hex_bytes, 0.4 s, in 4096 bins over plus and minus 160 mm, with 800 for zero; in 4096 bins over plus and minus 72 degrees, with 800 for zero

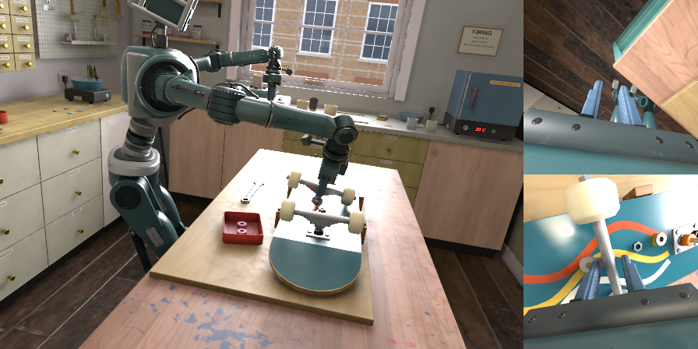R 211 386 1059, -8 91 40, 23 -37 90, 33. L 67 259 1834, -1 100 0, 27 0 -96, 26. Base. Camera 492, 3 32 95, 100 -10 0

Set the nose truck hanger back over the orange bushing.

80280382D7FB808801B27800800800800800800C3B800800800
